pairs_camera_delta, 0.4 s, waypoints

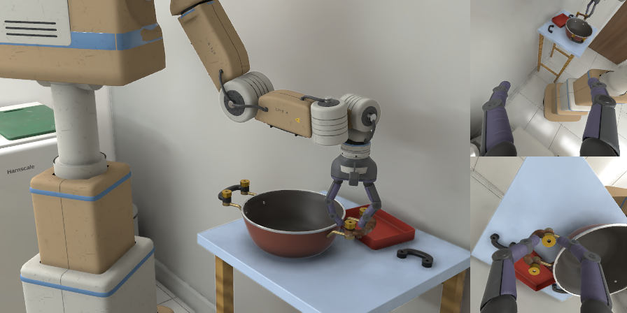R 243 135 1237, 1 94 34, -97 -7 22, 28, tips 0 -23 146, 0 22 146. L -355 -289 1727, 68 73 -10, -28 14 -95, 126, tips 0 75 146, 0 -74 147. Base. Camera 1459, -1 -94 -33

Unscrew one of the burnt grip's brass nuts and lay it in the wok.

R: position x=-1 y=+0 z=+0 rotation rx=+0.4 ry=+47.5 rz=+16.6 grip=+4 thumb thumb_x=+0 thumb_y=-2 thumb_z=+0 index index_x=+0 index_y=+3 index_z=+0 | L: position x=+0 y=+0 z=+0 rotation rx=+0.0 ry=+0.0 rz=-0.1 | base forward=+1 left=+0 turn_left=+0.1
